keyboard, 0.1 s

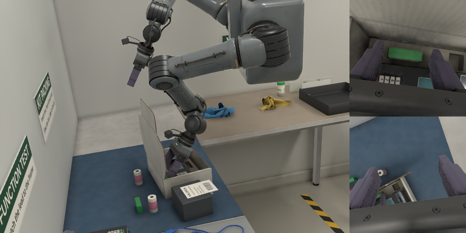R -214 406 1489, -50 87 0, -1 0 100, 91. L -99 724 1286, -60 78 -18, -30 -1 95, 70. Base. Camera 797, -4 37 93, 100 10 0

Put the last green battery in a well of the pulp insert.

L> d7 r13 s8 i1 e2 l3
